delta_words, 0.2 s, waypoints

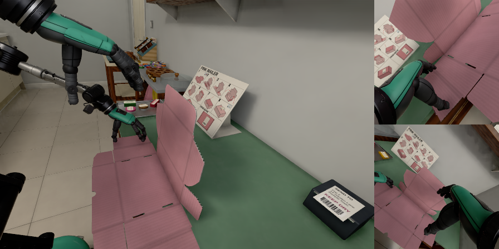R -153 123 335, 12 99 9, 80 -15 59, 96, tips 15 -12 123, 21 106 124, 4 107 125, -13 107 122, -28 104 102. L -207 428 603, 10 99 -6, -99 9 -6, 96, tips 17 9 123, 21 -106 124, 3 -107 126, -13 -107 122, -28 -104 102. Base. Camera 457, 5 49 87, 100 -9 0

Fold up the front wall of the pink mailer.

R right 6 down 39 away 23 tipaway 3 cw 1 tipright 5t500500500i501500500m500500500r500499500l500500500 L right 11 up 4 near 18 tipaway 3 cw 8 tipright 1t498503501i500500500m500500500 B500500500
